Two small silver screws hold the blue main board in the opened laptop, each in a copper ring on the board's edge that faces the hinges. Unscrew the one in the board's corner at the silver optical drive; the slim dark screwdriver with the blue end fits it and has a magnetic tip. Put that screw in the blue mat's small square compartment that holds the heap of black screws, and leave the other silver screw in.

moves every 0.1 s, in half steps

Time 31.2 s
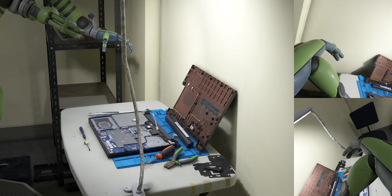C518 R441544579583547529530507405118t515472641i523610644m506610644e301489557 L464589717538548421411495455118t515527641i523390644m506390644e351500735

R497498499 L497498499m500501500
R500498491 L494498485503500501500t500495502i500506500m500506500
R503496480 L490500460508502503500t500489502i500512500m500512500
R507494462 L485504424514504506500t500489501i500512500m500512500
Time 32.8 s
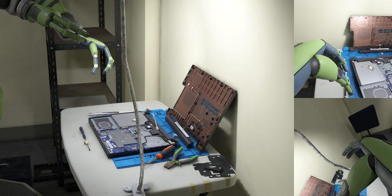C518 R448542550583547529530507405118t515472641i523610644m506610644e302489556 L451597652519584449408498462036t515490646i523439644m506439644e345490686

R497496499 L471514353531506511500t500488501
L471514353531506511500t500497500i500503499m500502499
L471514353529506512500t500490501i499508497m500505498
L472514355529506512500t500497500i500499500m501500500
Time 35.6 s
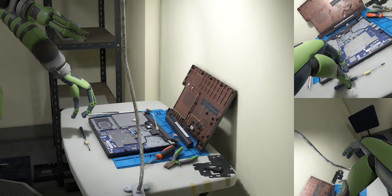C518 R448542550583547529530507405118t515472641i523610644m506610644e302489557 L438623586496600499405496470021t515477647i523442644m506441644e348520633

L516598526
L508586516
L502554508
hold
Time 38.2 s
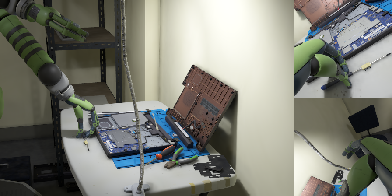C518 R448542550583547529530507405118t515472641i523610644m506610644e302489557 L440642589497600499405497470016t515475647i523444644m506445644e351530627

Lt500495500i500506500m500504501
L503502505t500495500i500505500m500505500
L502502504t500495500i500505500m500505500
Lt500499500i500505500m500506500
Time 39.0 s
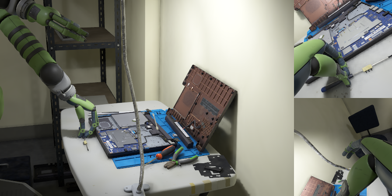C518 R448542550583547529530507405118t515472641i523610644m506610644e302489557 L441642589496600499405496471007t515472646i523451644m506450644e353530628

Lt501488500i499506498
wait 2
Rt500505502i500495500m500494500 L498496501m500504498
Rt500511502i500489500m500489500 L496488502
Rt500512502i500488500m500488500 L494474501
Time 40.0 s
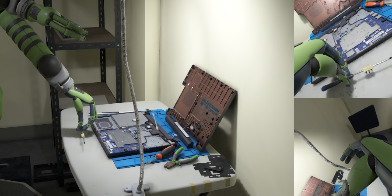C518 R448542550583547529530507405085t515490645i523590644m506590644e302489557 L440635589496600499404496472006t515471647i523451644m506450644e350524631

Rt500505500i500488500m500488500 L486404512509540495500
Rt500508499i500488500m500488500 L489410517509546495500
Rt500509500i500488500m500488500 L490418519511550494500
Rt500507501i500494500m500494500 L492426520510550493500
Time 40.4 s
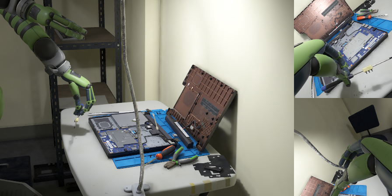C518 R448542550583547529530507405063t515496645i523574644m506574644e302489557 L438620591499600504400499493006t515471647i523451644m506450644e347513639

Rt500510501i500495500m500495500 L493432522509550491500
R500500509495494498500t500511501i500496500m500496500 L498440522509548486500
R505502518488486499500t500511501i500497500 L501450524508548485500
R510508528479476499500t500502501i500498500 L506462524508546480500
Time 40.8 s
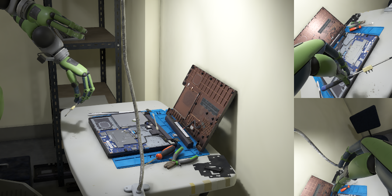C518 R448542551583547530531506405044t515508646i523566644m506566644e302489556 L438610595507599509402505521006t515471647i523451644m506450644e344505647

R515510537472468499500t500510502i499493498m500496499 L509472527506544477500
R518514543470462498500t500504500i500501500m501500500 L512478528505544475500
R519514544468460499500t500502499i500502500m500501500 L514484527504544473500
R519514544468460499500i500502500m500501500 L515486528504542473500
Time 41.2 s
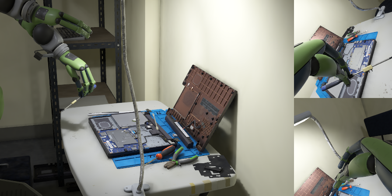C518 R451544556577552537547492412034t515515647i523564643m506565643e305489552 L440605598521597509412515545006t515471647i523451644m506450644e338501647

R519512544468462499500t500501500i500501500m500501500 L515488528503542471500
R520512546467460497500 L515486528505542470500e433550406
R520514546467460497500 L516484530505542470500e445556411
R520514546467460497500 L516484530507540467500t502489500i499505498m499503499e463558425
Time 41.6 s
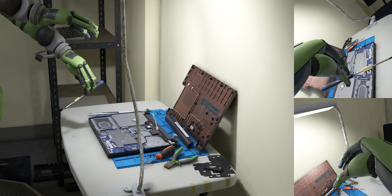C518 R454547565568559543567475430035t515515647i523566643m506566644e310491545 L445603603540592503431528566006t515471647i523451644m506450644e328508634

R520514546468462499500 L516486530509538466500e477556435
R521512548468462499500 L517490529510534463500
R519512549468460499500 L518490531514532461500
R519512549470460498500 L517494529514528459500
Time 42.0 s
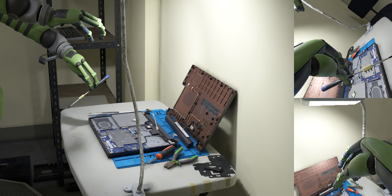C518 R457550572559567545579464451035t515515647i523566643m506566644e316492540 L448601607556583498451535580006t515471647i523451644m506450644e325516624

R519512549470460498500 L518494531514526459500
R521512548468460499500 L518496531514526459500e510570454
R521512548467460497500 L518498531514526459500e517570459
R521512548467460497500 L520498530516526458500
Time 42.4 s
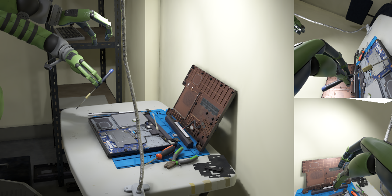C518 R460553580549575545587457477035t515515647i523566643m506566644e324494535 L452599612573568495472536589006t515471647i523451644m506450644e326526617

R519512549467460497500 L520498530516526458500
R518512552468462499500 L521498532516526458500
R520512551468462499500 L522498534516526458500
R520512551468462499500 L519498533516526458500e551566485
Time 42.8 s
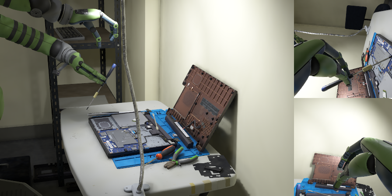C518 R463556587541582540589454504035t515515647i523566643m506566644e332495532 L457598616586550489494532595006t515471647i523451644m506450644e332536614

R520512551468460499500 L519500533514526457500e555568489
R518512552468460499500 L521498532514526457500e560568494
R516512553468460499500 L522500534514526459500
R516514557467460497500 L524498533516526458500
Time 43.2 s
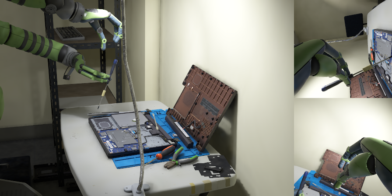C518 R466558594533588533585457531035t515515647i523566643m506566644e342496531 L461597621593530479514523596006t515471647i523451644m506450644e341546613

R515516564469462496500 L524498533514524459500
R513516568474468498500 L520498530514522461500
R507516571481476499500 L516498526510518468500
R504516572486480498500 L514498522510518472500
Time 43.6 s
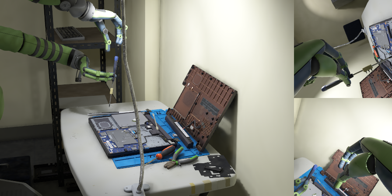C518 R469562604528593525576463553035t515515647i523566643m506566644e352495535 L465596625594513469530511595006t515471647i523451644m506450644e351555615

R501516572490486498500 L512498519509514477500
R499516572493490499500 L511498517508512480500e533536512
R496516574 L509498513507510483500
R494516575497498499500e532494535 L506498512504508487500
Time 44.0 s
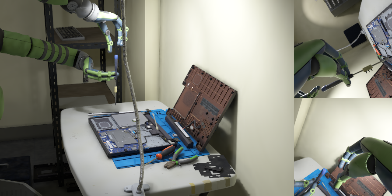C518 R469565615527594522572465560035t515515647i523566643m506566644e358493541 L467595627593503463537502593006t515471647i523451644m506450644e356560617

R495516573
R495514564
R495508543 L498498501501502497500
hold
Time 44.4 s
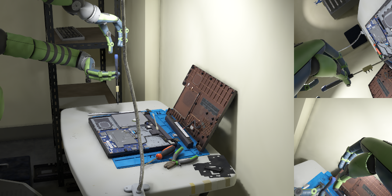C518 R469568625527594522572466560035t515515647i523566643m506566644e362492546 L467595628592500460540500592006t515471647i523451644m506450644e358562617

hold
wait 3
R498496501
R501494497499502498500
R504486491500504496500
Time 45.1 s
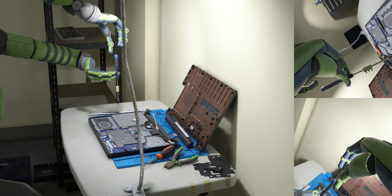C518 R469568626527594522572465560035t515515647i523566643m506566644e362492547 L467595627592500460540500592006t515471647i523451644m506450644e358562618

R509478486501508493500e488496499
R514470479502510490500
R518464475502512486500
R519456472502514483500
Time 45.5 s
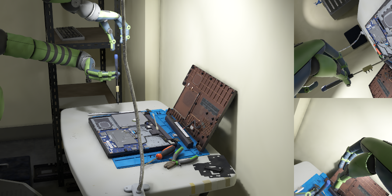C518 R471565623531593521573462557035t515515647i523566643m506566644e360491547 L467595627592500460540500592006t515471647i523451644m506450644e358562618

R520450474503514480500
R520446474503514480500
R518446477503512480500
R514446484503510480500e467480533
